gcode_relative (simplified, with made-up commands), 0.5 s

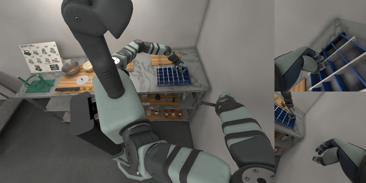R 482 -134 302, 15 9 -99, 85 49 17, 14, tips 13 26 105, 20 53 106, 5 52 106, -9 34 55. L 612 326 38, 1 -2 -100, -97 25 -1, 1, tips 12 -31 104, 20 -43 105, 5 -46 105, -8 -34 53. Base. Camera 85 -301 862, 9 58 -81, 93 -34 -13

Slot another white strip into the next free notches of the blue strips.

T1 G91 G1 X0.0 Y0.0 Z0.0 A0.0 B0.0 C0.0 S14.1
T2 G91 G1 X0.4 Y-0.3 Z-1.8 A0.0 B0.0 C0.0 S2.5
T2 M100 (thumb) -0.5 3.6 0.8
T2 M100 (index) 0.3 -3.4 0.7
T2 M100 (middle) 0.0 -1.8 0.3
